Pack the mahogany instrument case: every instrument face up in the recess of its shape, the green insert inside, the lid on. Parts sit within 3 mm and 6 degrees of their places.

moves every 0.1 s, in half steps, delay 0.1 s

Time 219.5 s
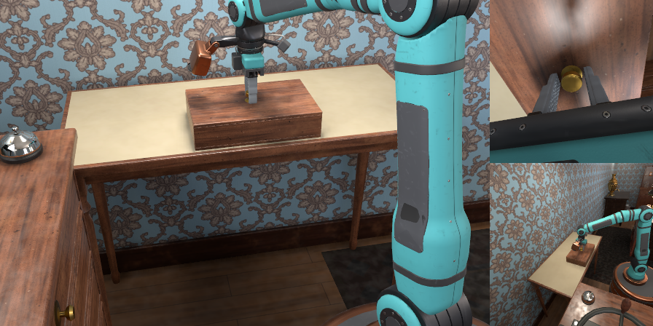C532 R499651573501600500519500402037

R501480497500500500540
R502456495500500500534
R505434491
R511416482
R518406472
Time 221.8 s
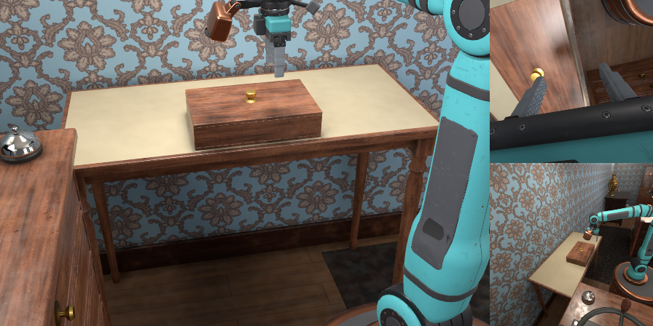C532 R513621550501600500519500402080

done
